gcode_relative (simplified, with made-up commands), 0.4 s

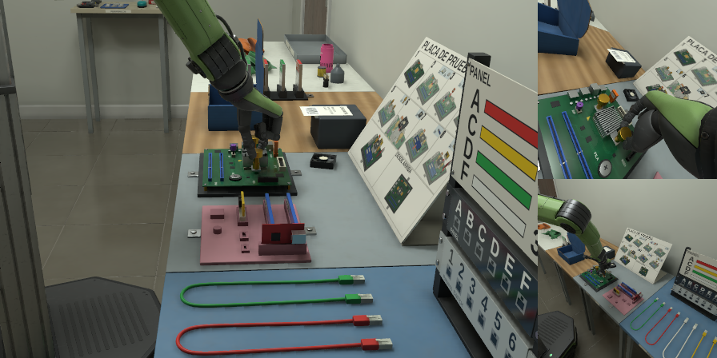R 348 -432 872, -3 2 -100, 98 18 -2, 5, tips 6 33 125, 24 62 126, 7 44 70, -10 41 62. Base. Camera -95 -1434 1273, 39 83 -39, 91 -42 2

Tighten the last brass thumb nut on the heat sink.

G91 G1 X0.0 Y0.0 Z0.0 A0.0 B0.0 C0.0 S0.0
M100 (thumb) 2.6 0.9 -1.6
M100 (index) -3.3 0.8 -0.4
